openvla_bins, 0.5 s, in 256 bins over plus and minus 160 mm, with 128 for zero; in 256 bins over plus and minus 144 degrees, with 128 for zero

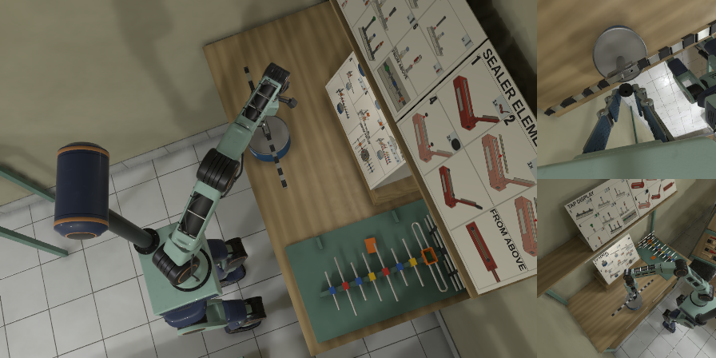R -37 -203 1734, -21 33 92, 6 94 -32, 28. Base. Camera 1782, -11 -31 -94

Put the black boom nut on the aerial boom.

138 127 129 128 128 128 1 128 128 128
